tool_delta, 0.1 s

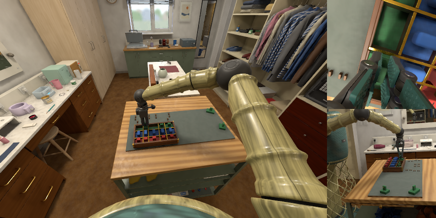R -135 614 589, 1 100 0, 13 0 -99, 11. Base. Camera 720, 0 63 77, 100 0 0

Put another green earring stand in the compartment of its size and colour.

R500500512500500500489 B500500500
